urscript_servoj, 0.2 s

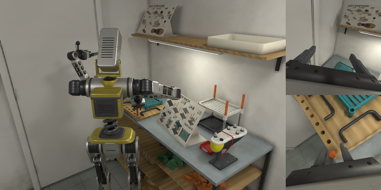R joints 56 47 -85 120 32 -71 66, 427 -132 94, 48 11 -87, 23 -97 0, 42. L joints 63 -2 20 124 31 -109 -18, 491 220 575, 90 -43 -7, -43 -90 -7, 110. Torso joints 481. Base. Camera -1224 -275 914, 92 5 -38, 4 -100 -3
servoj([0.9709, 0.8187, -1.4827, 2.1016, 0.5634, -1.2381, 1.1596]) # right
rq_move(158) # right
servoj([1.1023, -0.0412, 0.3545, 2.1677, 0.5425, -1.9021, -0.3058]) # left
rq_move(0) # left
set_torso([0.481])
set_base([0.000, 0.000, 0.0000])

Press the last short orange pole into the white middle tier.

servoj([0.9698, 0.8187, -1.4826, 2.1012, 0.5621, -1.2366, 1.1598]) # right
set_base([0.000, 0.000, 0.0004])
